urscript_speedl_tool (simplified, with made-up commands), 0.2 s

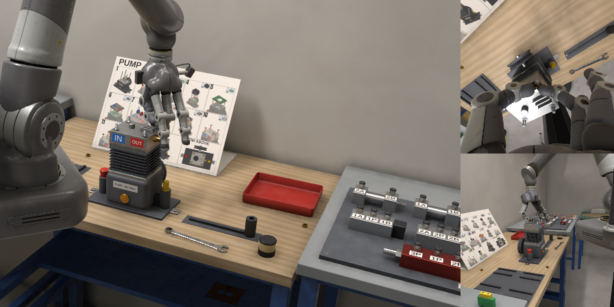R -135 601 1564, 0 100 -1, 55 -1 -83, 6, tips 0 -17 158, 30 97 175, 0 13 161, -30 100 174. Base. Camera 1596, 4 39 92, 100 -9 0

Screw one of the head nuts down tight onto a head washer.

speedl(in_tool([0.000, 0.000, 0.000, 0.00, 0.00, 0.00]), a=5)
rq_move(255)
set_thumb([0.000, -0.095, 0.073])
set_index([0.000, 0.032, -0.017])
set_middle([0.000, 0.142, 0.125])
set_ring([0.000, 0.017, -0.007])
set_base([0.000, 0.000, 0.00])
